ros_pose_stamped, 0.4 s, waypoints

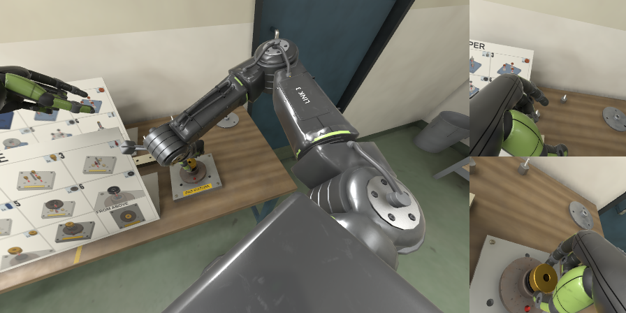R 426 -130 995, 0 0 -100, 78 -63 0, 20, tips 14 23 124, 15 72 125, 6 45 62, -10 42 56, -22 42 51. L 524 16 1236, 0 -73 -69, -100 -1 0, 40, tips 15 -9 124, 15 -85 125, 6 -43 74, -10 -40 66, -22 -39 59. Base. Head -39 51. Camera 83 -48 1420, 49 -40 -78, -63 -78 0
right_pose: {position: {x: 0.4259, y: -0.1299, z: 0.9947}, orientation: {x: -0.903, y: -0.430, z: -0.002, w: 0.001}}
right_gripper: {position: 0.0202}
right_thumb: {thumb_x: 0.0140, thumb_y: 0.0232, thumb_z: 0.1240}
right_index: {index_x: 0.0153, index_y: 0.0716, index_z: 0.1251}
right_middle: {middle_x: 0.0063, middle_y: 0.0452, middle_z: 0.0625}
right_ring: {ring_x: -0.0101, ring_y: 0.0422, ring_z: 0.0560}
right_little: {little_x: -0.0220, little_y: 0.0421, little_z: 0.0510}
left_pose: {position: {x: 0.5235, y: 0.0155, z: 1.2356}, orientation: {x: 0.651, y: -0.647, z: 0.281, w: 0.281}}
left_gripper: {position: 0.0399}
left_thumb: {thumb_x: 0.0153, thumb_y: -0.0091, thumb_z: 0.1243}
left_index: {index_x: 0.0150, index_y: -0.0847, index_z: 0.1252}
left_middle: {middle_x: 0.0063, middle_y: -0.0432, middle_z: 0.0739}
left_ring: {ring_x: -0.0103, ring_y: -0.0403, ring_z: 0.0660}
left_little: {little_x: -0.0216, little_y: -0.0395, little_z: 0.0595}
base: {forward: 0.0000, left: 0.0000, turn_left: 0.000}
head: {pan: -0.676, tilt: 0.887}

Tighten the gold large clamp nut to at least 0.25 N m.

right_pose: {position: {x: 0.4268, y: -0.1298, z: 0.9957}, orientation: {x: -0.867, y: -0.498, z: -0.001, w: 0.001}}
right_gripper: {position: 0.0065}
right_thumb: {thumb_x: 0.0148, thumb_y: 0.0242, thumb_z: 0.1240}
right_index: {index_x: 0.0153, index_y: 0.0707, index_z: 0.1251}
right_middle: {middle_x: 0.0063, middle_y: 0.0448, middle_z: 0.0627}
right_ring: {ring_x: -0.0102, ring_y: 0.0424, ring_z: 0.0559}
right_little: {little_x: -0.0215, little_y: 0.0417, little_z: 0.0512}
left_pose: {position: {x: 0.5236, y: 0.0157, z: 1.2355}, orientation: {x: 0.651, y: -0.647, z: 0.281, w: 0.281}}
left_thumb: {thumb_x: 0.0153, thumb_y: -0.0097, thumb_z: 0.1241}
left_middle: {middle_x: 0.0064, middle_y: -0.0439, middle_z: 0.0734}
left_ring: {ring_x: -0.0103, ring_y: -0.0402, ring_z: 0.0659}
left_little: {little_x: -0.0209, little_y: -0.0396, little_z: 0.0589}
base: {forward: 0.0000, left: -0.0001, turn_left: 0.000}
head: {pan: -0.674, tilt: 0.886}
